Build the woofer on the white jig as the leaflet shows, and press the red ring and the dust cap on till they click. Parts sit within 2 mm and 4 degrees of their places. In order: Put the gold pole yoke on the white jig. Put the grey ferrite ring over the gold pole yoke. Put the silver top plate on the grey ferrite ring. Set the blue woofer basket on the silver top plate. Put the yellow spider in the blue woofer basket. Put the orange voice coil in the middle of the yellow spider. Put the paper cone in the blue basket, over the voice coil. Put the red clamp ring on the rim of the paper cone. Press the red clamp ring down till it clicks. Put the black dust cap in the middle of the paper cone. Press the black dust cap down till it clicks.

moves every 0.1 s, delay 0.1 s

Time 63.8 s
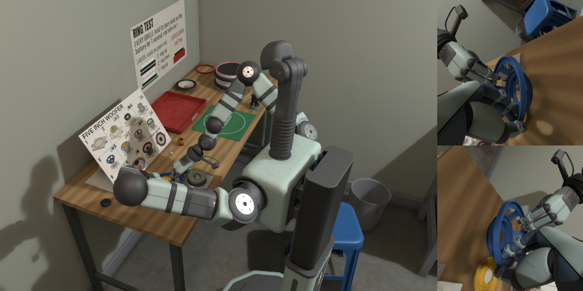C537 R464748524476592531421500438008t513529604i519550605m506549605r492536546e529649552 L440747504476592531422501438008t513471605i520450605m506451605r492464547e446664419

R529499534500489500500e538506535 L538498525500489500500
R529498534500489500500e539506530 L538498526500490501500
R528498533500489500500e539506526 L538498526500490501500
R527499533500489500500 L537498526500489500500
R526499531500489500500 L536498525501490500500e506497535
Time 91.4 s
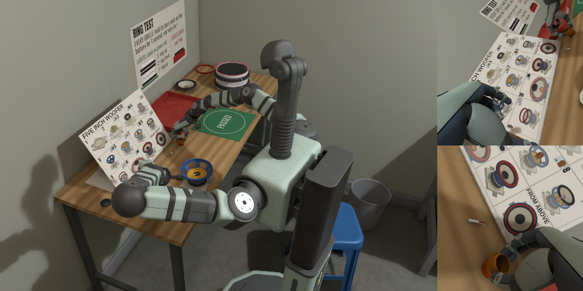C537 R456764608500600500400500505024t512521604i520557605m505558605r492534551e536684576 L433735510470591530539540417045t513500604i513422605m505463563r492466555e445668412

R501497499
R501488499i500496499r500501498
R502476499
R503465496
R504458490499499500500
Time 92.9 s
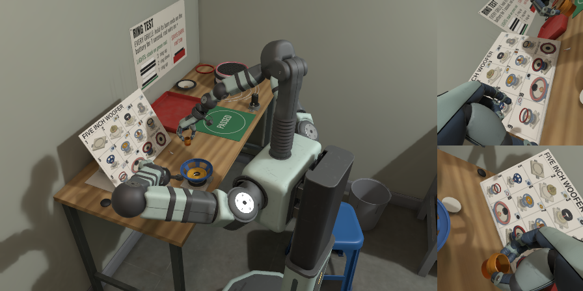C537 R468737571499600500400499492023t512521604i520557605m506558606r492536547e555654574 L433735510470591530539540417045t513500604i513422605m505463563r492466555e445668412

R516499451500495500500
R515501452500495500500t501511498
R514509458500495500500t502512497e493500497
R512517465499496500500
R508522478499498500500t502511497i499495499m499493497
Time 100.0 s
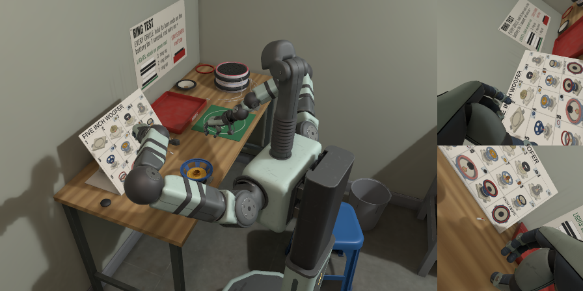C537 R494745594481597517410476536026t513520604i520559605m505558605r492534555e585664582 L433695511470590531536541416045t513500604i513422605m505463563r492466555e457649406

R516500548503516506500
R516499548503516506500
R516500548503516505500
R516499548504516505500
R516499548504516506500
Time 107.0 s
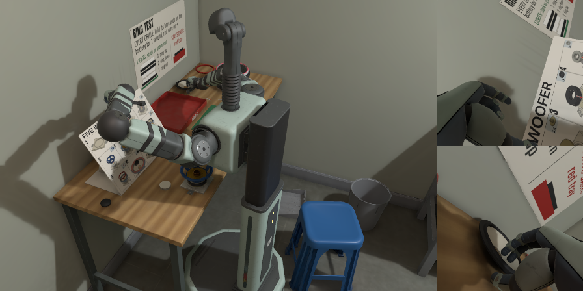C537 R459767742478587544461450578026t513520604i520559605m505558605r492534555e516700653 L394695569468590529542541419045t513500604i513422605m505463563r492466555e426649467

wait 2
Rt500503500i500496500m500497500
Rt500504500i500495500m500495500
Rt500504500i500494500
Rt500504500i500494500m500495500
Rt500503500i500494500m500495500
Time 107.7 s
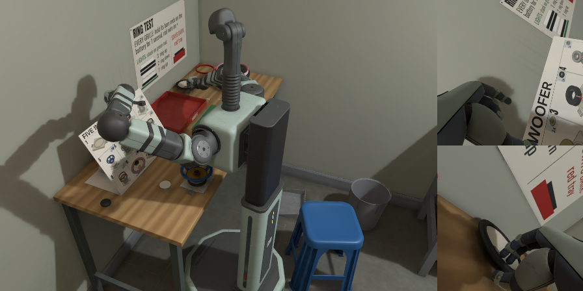C537 R459767742478587544461450578018t513523604i520554606m505554605r492534555e516700654 L394695569468590529542541419045t513500604i513422605m505463563r492466555e426649467

Rt500503500i500494500m500495500
Rt500504500i500494499m500495500
Rt500502499i500498499m500499499
Rt500508498i499497498m500498498r500500499
Rt501513496i499495498m500496497r500500497
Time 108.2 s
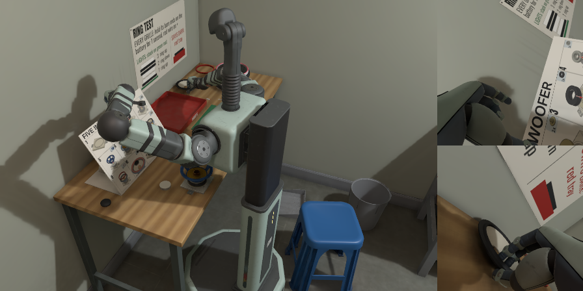C537 R459767742478587545461450578011t513525605i520548606m505549606r492534555e516700654 L394695569468590529542541419045t513500604i513422605m505463563r492466555e426649467

Rm500495498
Ri499494498m500494498r500500498
Rr500500498
Ri498493498r500500498
Rr500500498
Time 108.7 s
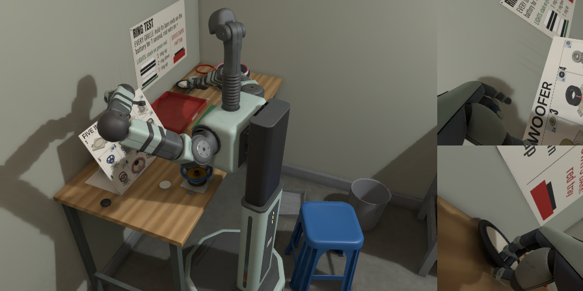C537 R459767742478587545461450577009t513527604i520548605m506550605r492534551e516700654 L394695569468590529542541419045t513500604i513422605m505463563r492466555e426649467

R500493498
R500481498r500500498
R501466499
R501454498500499500500t501510497i499494498m499495498r500501498
R499453488500496499500t501506498m499496498
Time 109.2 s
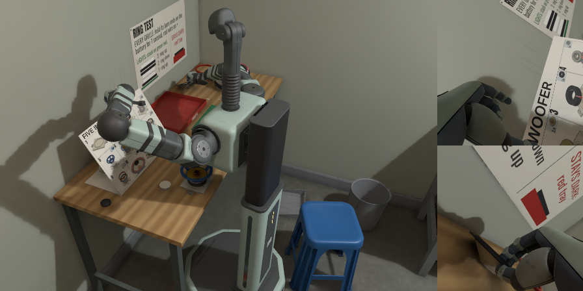C537 R459757742478587545461450577000t513533602i519544605m505546604r492534548e518693655 L394695569468590529542541419045t513500604i513422605m505463563r492466555e426649467

R497461471499490498500i500495498e530465501
R495471458498485498500t500506498m500497499r500501499
R494479452498482498500
R493483450498481498500r500501499
R493485450498481498500m500496499
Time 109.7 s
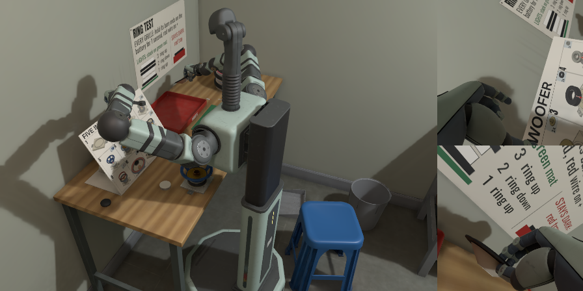C537 R456740723471589537442454567000t513533603i520543604m505545604r492536547e535675655 L394695569468590529542541419045t513500604i513422605m505463563r492466555e426649467

R493485450498482498500
R493485450498482498500e522492495
R493484450498481497500e519496496
R493484450498481497500e515494495
R493485451498482498500
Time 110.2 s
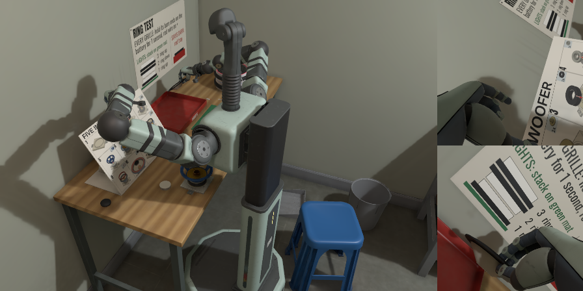C537 R452732696465591522420459544000t513533603i520543604m505545604r492536546e549670652 L394695569468590529542541419045t513500604i513422605m505463563r492466555e426649467

R494486452498482498500
R494487458498484498500
R496490467498488498500
R498493478499492499500
R499496490
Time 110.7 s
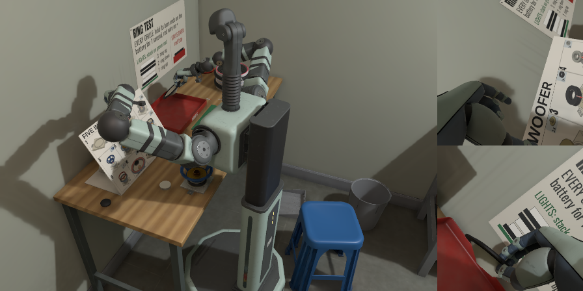C537 R449726674464593509410463521000t513533603i520543604m505545604r492536546e553665650 L394695569468590529542541419045t513500604i513422605m505463563r492466555e426649467

hold
hold
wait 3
R501500499
Rt500507498m500496498
hold
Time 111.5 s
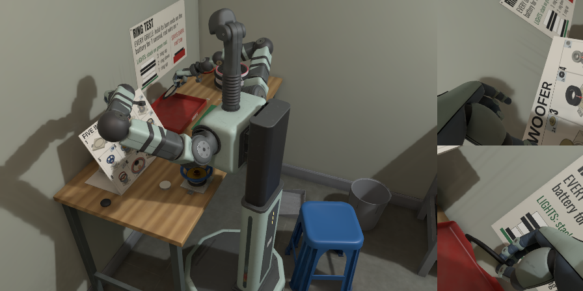C537 R449726673464593508409463520000t513533603i520543604m505545604r492536546e553665649 L394695569468590529542541419045t513500604i513422605m505463563r492466555e426649467

hold
B497501500
B490505499
R501498498500500500500 B480511497
Rm499495498 B470516495
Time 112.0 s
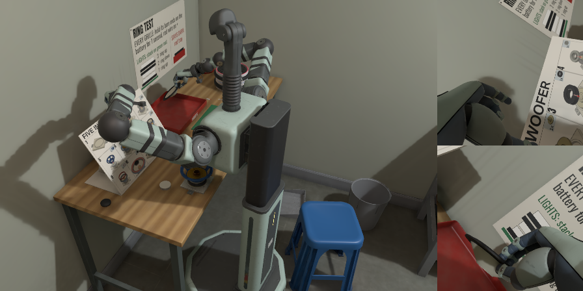C537 R450727672464593508409463520000t513533603i520543604m506545604r492536546e555665648 L395695568468590528542540419045t513500604i513422605m505463563r492466555e427649465

B461521494
B454525494
B449528493
B445530492
B443531492
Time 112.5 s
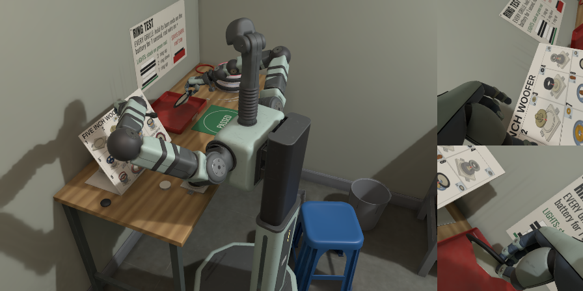C537 R468726649464593509410463522000t513533603i520543604m505544604r492536546e570665625 L410695546469590530540541418045t513500604i513422605m505463563r492466555e438650445

B444531492
B446529492
B450527492
B455524494
B463520495
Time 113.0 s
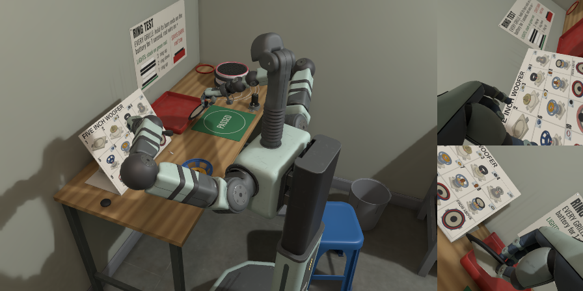C537 R488726621465593510411463525000t513533603i520543604m505544604r492536546e589665594 L427695520470590531537541417045t513500604i513422605m505463563r492466555e452650419

B472515496
B481510497
B491505499
hold
hold
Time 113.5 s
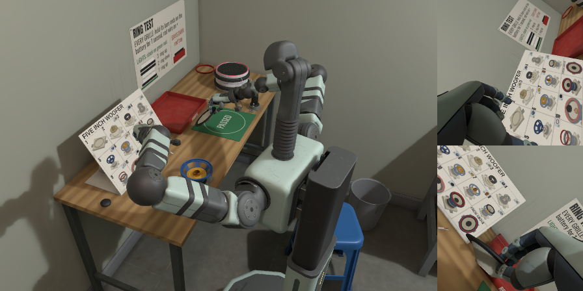C537 R495726610465593511411463526000t513533603i520543604m505544604r492536546e597665580 L434695510470590531536541416045t513500604i513422605m505463563r492466555e458650406

hold
hold
hold
hold
hold
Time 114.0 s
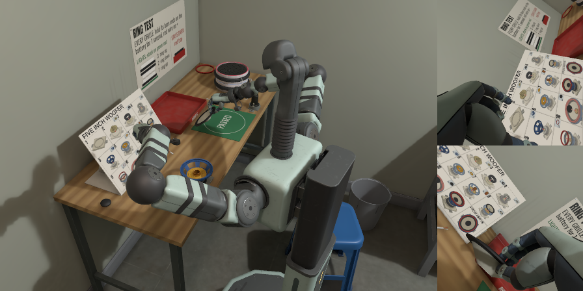C537 R495726610465593511411463526000t513533603i520543604m505544604r492536546e597665580 L433695510470590531536541416045t513500604i513422605m505463563r492466555e458649406

hold
R498499489500496499500
R496499477500492499500
R494498467501488498500t501508498i499496499m500495497
R493498460501486498500
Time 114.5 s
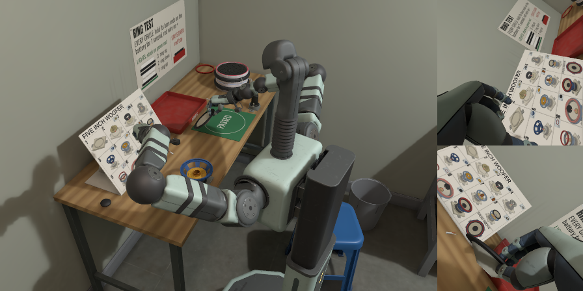C537 R494726604465593508408465519000t513533603i520543604m505544604r492536546e597664580 L433695511470590531536541416045t513500604i513422605m505463563r492466555e458649406

R491499456500484498500
R491499455500483497500
R491499455500483497500
R491499455500483497500
R491499454500483497500
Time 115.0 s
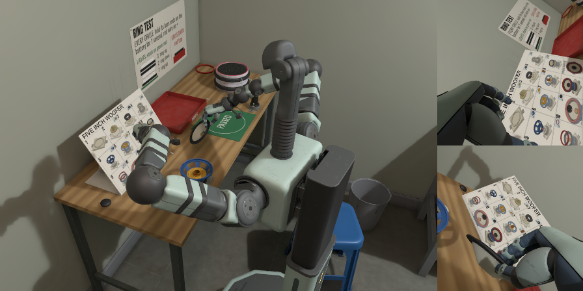C537 R489726580469595498405469490000t514533604i520544605m506544604r492536546e592659579 L433695511470590531536541416045t513500604i513422605m505463563r492466555e458649406

R491499454501483497500
R491499454501483498500e477492499
R491499455500483498500e475493498
R491499457500484497500e473492496
R491499460500485497500 L501499499
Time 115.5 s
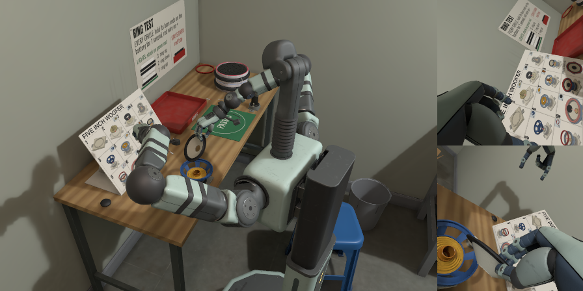C537 R484726556476597491412475460000t514533604i520544605m506544604r492536546e580653577 L433695510470590531536541416045t513500604i513422605m505463563r492466555e458649406

R493499467500488498500
R496499476500491499500
R499499487500495500500
hold
hold
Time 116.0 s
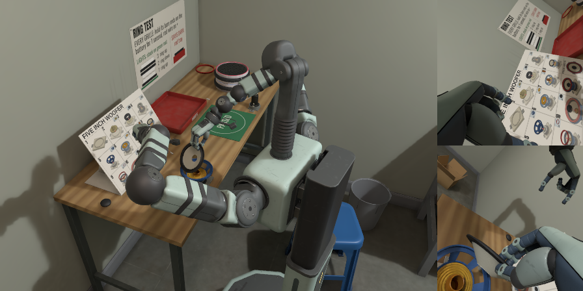C537 R481726542481597487420477445000t514533604i520544605m506544604r492536546e570650575 L433695510470590531536541416045t513500604i513422605m505463563r492466555e458649406

R501499500
R501500499499500500500
R500504497498502500500
R500509496497503500500
R500510496497503500500
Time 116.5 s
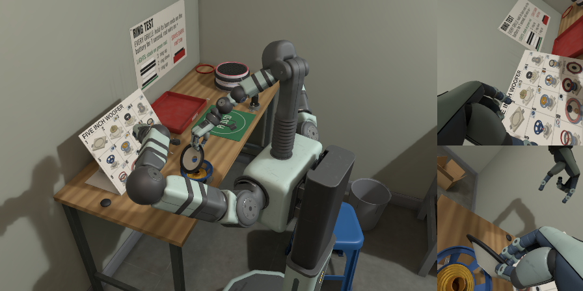C537 R481727542481597486419476447000t514533604i520544605m506544604r492536546e569651575 L433695510470590531536541416045t513500604i513422605m505463563r492466555e458649406

R501509498
R501507499
R501505499
R501503499
hold
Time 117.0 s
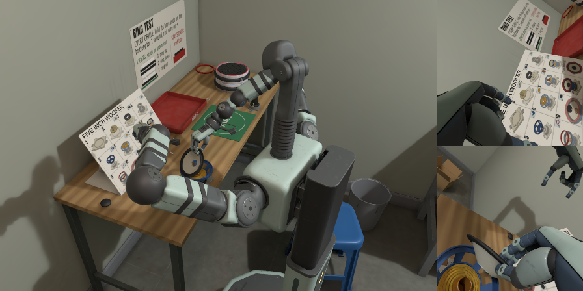C537 R481732541481597484418475449000t514533604i520543605m506544604r492536546e568653577 L433695510470590531536541416045t513500604i513422605m505463563r492466555e458649406

hold
hold
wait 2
R500500500
hold
hold
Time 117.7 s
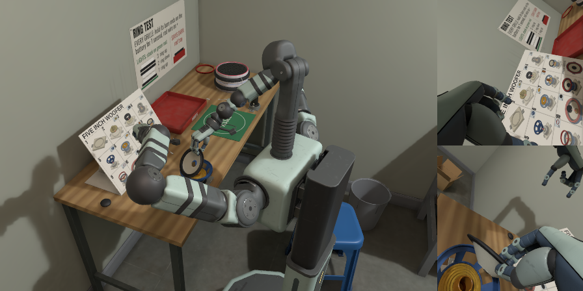C537 R481732541481597484418475449000t514533604i520543605m506544604r492536546e567654577 L433695510470590531536541416045t513500604i513422605m505463563r492466555e458650406

hold
Rt500499500i500503500m501503500
Rt500499500
Rt500501500i500506502m501503501
Rt500501500i500506502m501505502
Ri501506502m501505502
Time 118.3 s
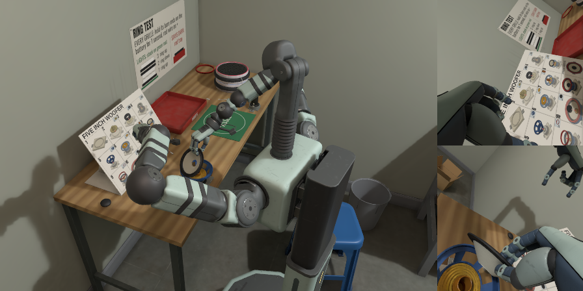C537 R480732541481597484418475449003t513532604i520547605m507547604r492536546e567654577 L433695510470590531536541416045t513500604i513422605m505463563r492466555e458649406

Ri501506501m501504501
Ri501506501m501504501
Ri501506501m500504501
Ri501506501m500504501
Ri500506501m500504501
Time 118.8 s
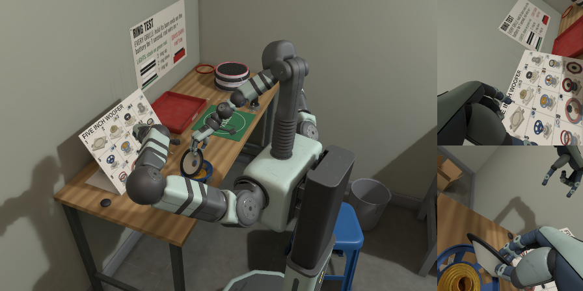C537 R480732541481597484418475449011t514532604i522557608m508554607r492536546e567654577 L433695510470590531536541416045t513500604i513422605m505463563r492466555e458649406

Ri500506500m500504500
Ri501506500m500504500
R502500500501500499500i501503500m500504500
R505505503505499495500i501503500m500504501
R508510506509497491500i500503500m501505500
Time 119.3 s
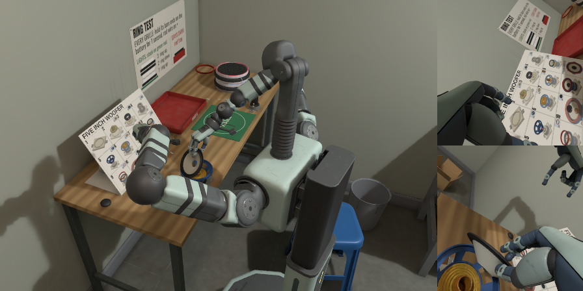C537 R481732541481597485417476449017t513532604i522564609m508560607r492536546e567653576 L433695510470590531536541416045t513500604i513422605m505463563r492466555e458649406

R511513507508497492500i500503500
R512515507505498495500i500503500m501504500
R513518508i501503500m500505500
R512520507501500499500i501503500m500505500
R510520506i501503500m500505500
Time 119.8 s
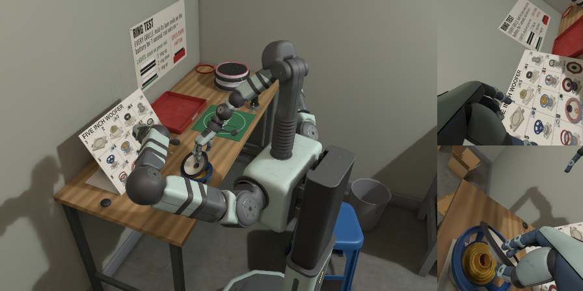C537 R486740546493600495418491444023t513532604i523569609m509567607r492536546e564651575 L433695510470590531536541416045t513500604i513422605m505463563r492466555e458649406

R509519504i500503500m501505500
R507515503i500504500m501504500
R506510503m501504500
R507505504i501504500m500504500
R508501504i501506499m500504499
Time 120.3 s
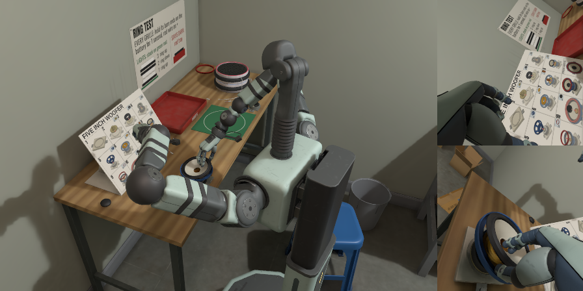C537 R490749548493600495418492444029t513532604i523574608m510574607r492536546e564656578 L433695510470590531536541416045t513500604i513422605m505463563r492466555e458649406

R505499502i499505499m498504499
Ri498503500m498505500
Ri498503500m498505500
Ri497503499m497505499
R500499500i497504499m497504499
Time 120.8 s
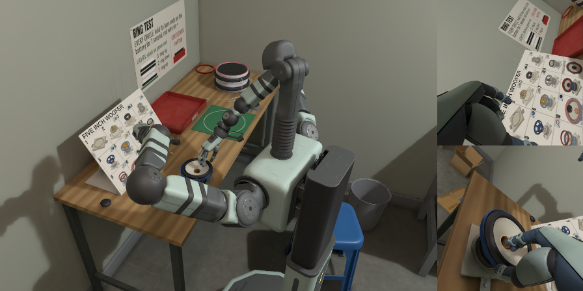C537 R492750550493600495418492444035t514532604i522580607m508581607r492536546e566656578 L433695510470590531536541416045t513500604i513422605m505463563r492466555e458649406

R496494502i497503499m497504499
R490489505i497503499m498504499
R480491509i498504499
R474498512i499504499
R480506508i500504499
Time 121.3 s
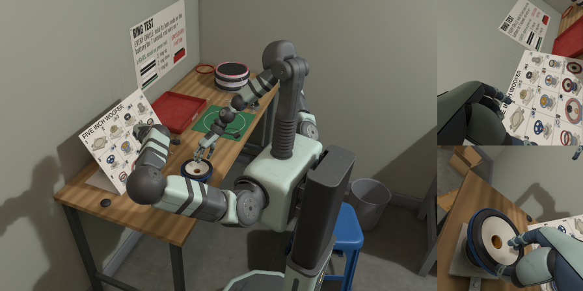C537 R487746552493600495418492444040t513532604i518583606m504587605r492536546e563655577 L433695510470590531536541416045t513500604i513422605m505463563r492466555e458649406

R490509501
R497506497
R500502496
R501500496
hold
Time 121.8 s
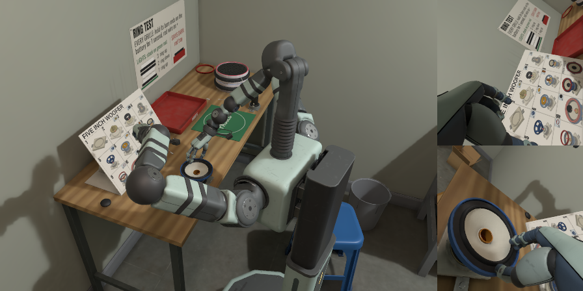C537 R481750553493600495418492444042t513533604i518587605m504588605r492536546e557658577 L433695510470590531536541416045t513500604i513422605m505463563r492466555e459649406

hold
hold
R502488502500502500500t499488501i502499500m502498500r500498509 L499499489499500501500
R505477506500504500500i502495501m502495500 L498499478498500501500
R511480514500509500500i502492500m501492500e523493502 L496499467497500502500
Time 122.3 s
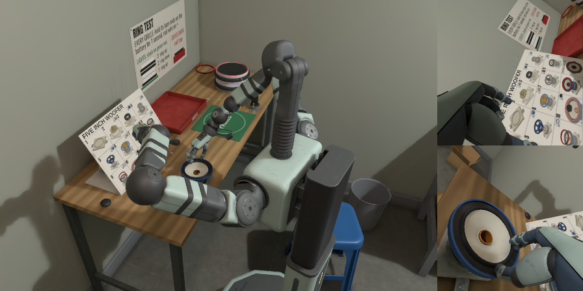C537 R481748554493600495417492445044t513530604i518587605m504587605r492535548e558657577 L433695509470590530536540416045t513500604i513422605m505463563r492466555e459650404

R517490522500515499500i501490500m500490500 L494499460496500503500
R519498528500518499500t500499500i500490500m500489500 L493499457496500503500e504526465
R519501529500518499500i500490500m500489500 L493500456496500502500e501536466
R519502529500518499500i500490500m500489500 L493500456495500502500e501538471
R519503529500519499500i500490500m500489500 L493500459495500502500e503533476
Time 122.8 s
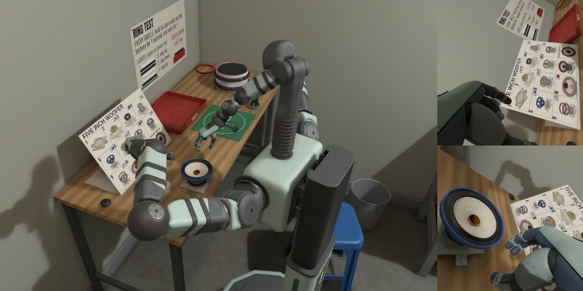C537 R489743566493600497405492469039t512521605i520572606m505572605r492534555e572655578 L429695488466591525534537414045t513500604i513422605m505463563r492466555e461662386

R520503529500519499500i500489500m500489500 L495500467496500502500e504525483
R520502529500518500500t501507498i500497499m500498499 L497499476e504517490
R520502530500518499500t503525491i499489497m500490496r500500498 L499499487
R520502530500519499500t500498500i500498500m500497500r500500501
R519502530501519499500t500507498i500493499m500494499r500500499
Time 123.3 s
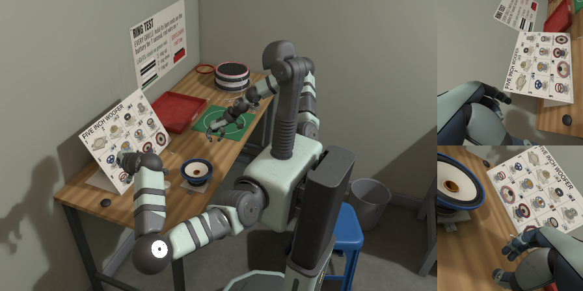C537 R500744582494600499400494504016t514530602i519558604m505559604r492534555e585657579 L427695472463591520533533412045t513500604i513422605m505463563r492466555e463675377

R519502529501518499500t499486504i501502501m500502502r500500501
R519502529500518499500
R519502528500518499500
R519502528500518499500
R518502527500517499500
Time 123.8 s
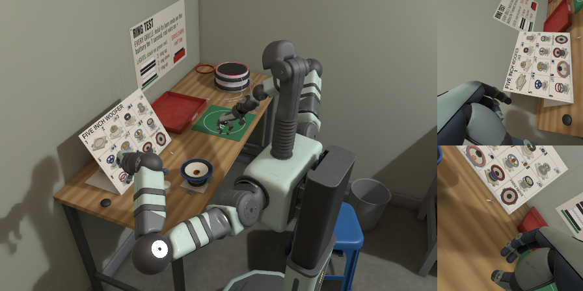C537 R510746599495600501408495538022t513522605i520557605m505557605r492534555e592658578 L426695472463591520533533412045t513500604i513422605m505463563r492466555e463675377

R515501521500514500500
R511501515501511500500e504503501
R507500508
hold
hold
